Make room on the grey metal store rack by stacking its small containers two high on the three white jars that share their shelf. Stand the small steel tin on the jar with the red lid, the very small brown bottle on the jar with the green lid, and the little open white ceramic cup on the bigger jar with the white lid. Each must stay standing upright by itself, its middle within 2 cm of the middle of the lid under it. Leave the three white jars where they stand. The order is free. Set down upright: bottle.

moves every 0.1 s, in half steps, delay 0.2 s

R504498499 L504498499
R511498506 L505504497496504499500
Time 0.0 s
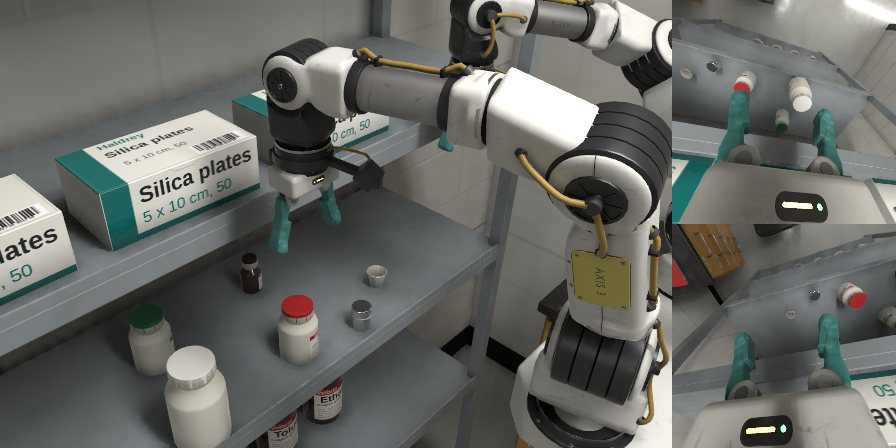C533 R551608478500600500430500429072e626578492 L493608412500600500430500429072e561562373

R522498517 L505512495492510501500
R537500536 L510522497484520502500
R553498552 L517532507476530500500
R564498560 L526538518470542500500
R564498562 L530540529464550501500
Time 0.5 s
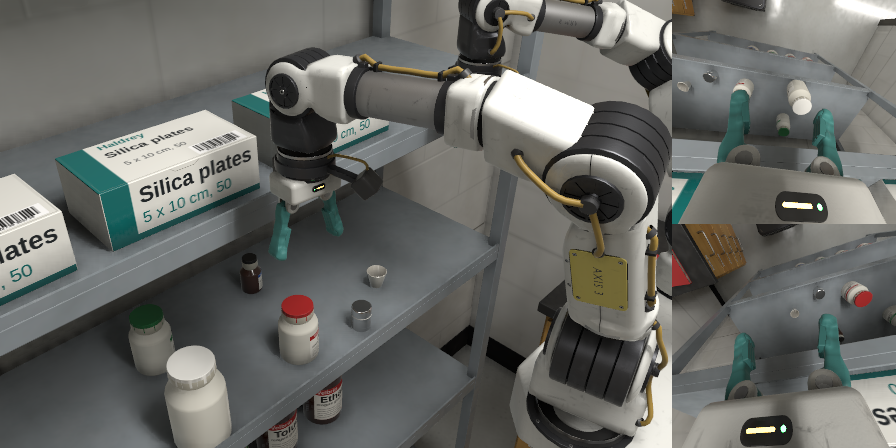C533 R556608483500600500430500429072e630578493 L493612411500600492423494437072e561562373

R555500553 L532540533461556504500
R539500536 L530540533461558506500
R522498517 L526538530463560507500
R510498503 L522538529462560509500
L518540531464560509500
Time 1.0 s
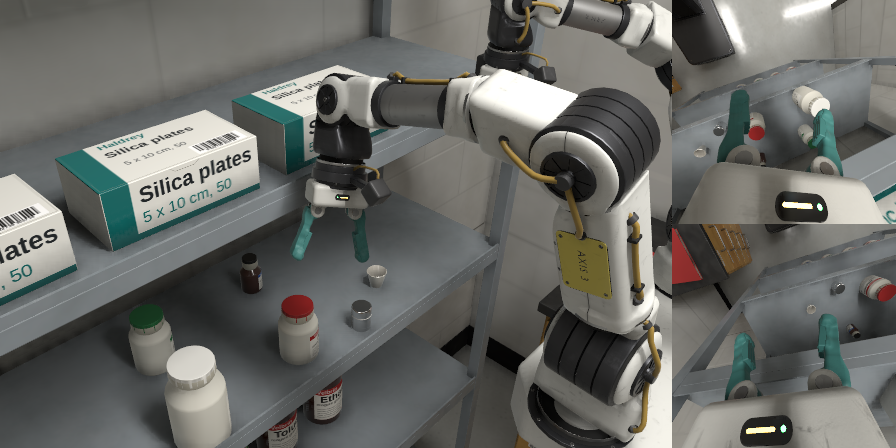C533 R568608496500600500430499429072e643581498 L500623419486592462404478483072e560562379

L515542535466560511500e475508517
Re501494494 L512546542470562512500
L509550548474564512500
L510556556476566511500
L511562564480568509500
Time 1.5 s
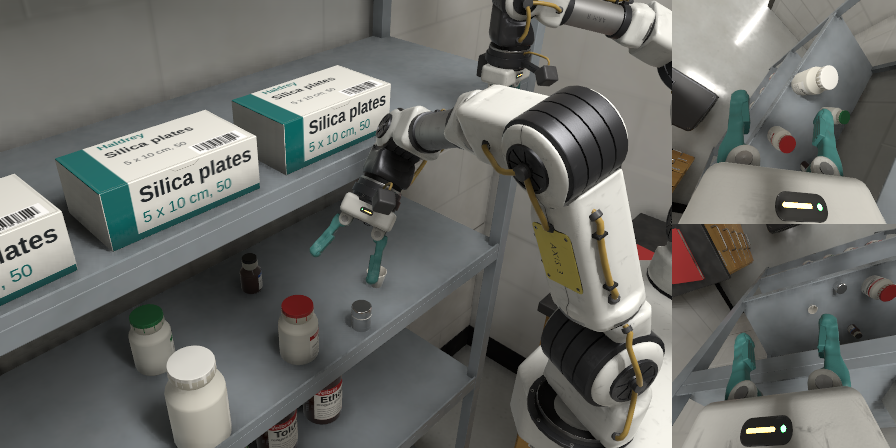C533 R569608496500600500430500429072e644581498 L504634428454575453413474542072e555563385

L514570569483570508500
L520578572485570506500
L524584572485570506500e444542548
L528588573485570506500e446550555
L530590573487568508500e453556560
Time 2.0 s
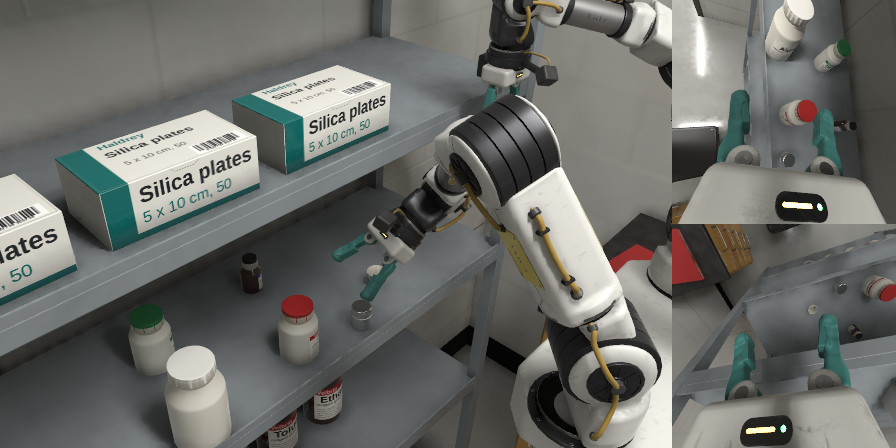C533 R569608496500600500430500429072e644581497 L507652446426564477456481588072e544569394

L528590573488568510500e460562565
L528590571488568514500
L529586567489568517500
L534572556491560517500
L542556543494552513500
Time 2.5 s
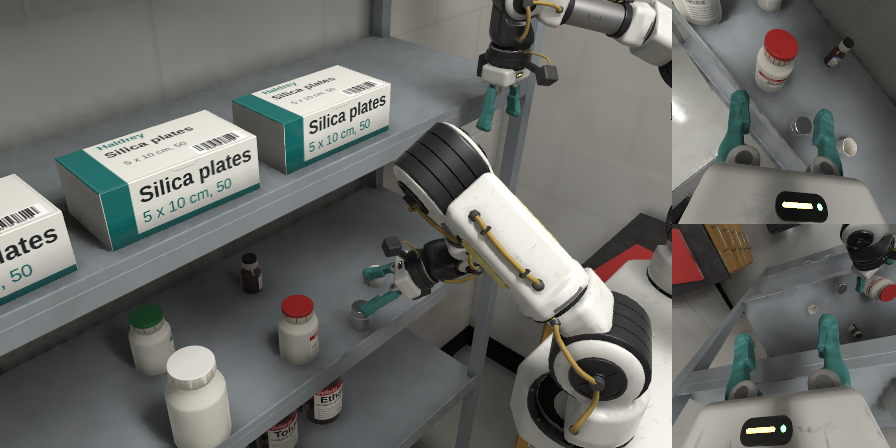C533 R569608496500600500430500429072e644581497 L514675465418555517515493599072e532584410

L542538528497540508500
L536522517497528504500
L523512507500514502500
hold
R500498498
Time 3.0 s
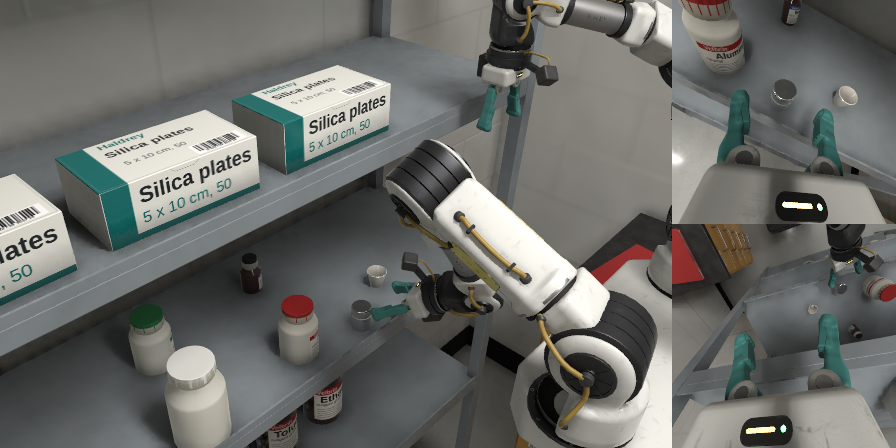C533 R569608496500600500430500429072e644581497 L524687474425550543550500586072e531595421

L498498498500500500500
hold
hold
hold
R503498494 L501496496
R503496494
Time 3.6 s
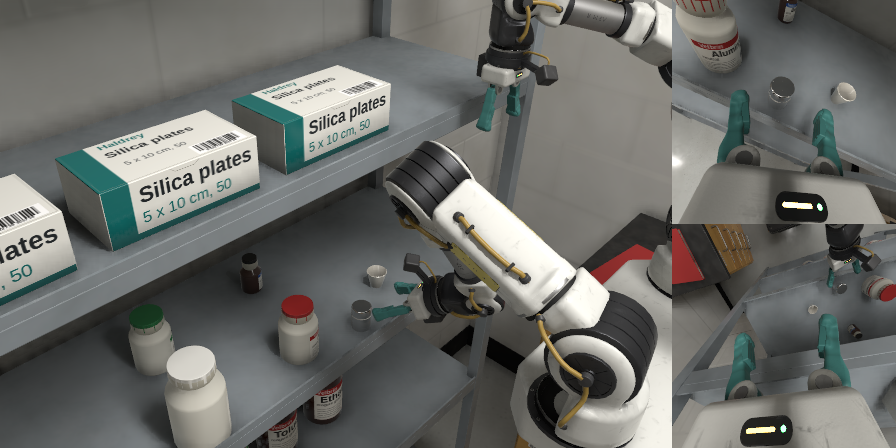C533 R569608496500600500430500429072e644581497 L524687475425550544551500586072e531596422

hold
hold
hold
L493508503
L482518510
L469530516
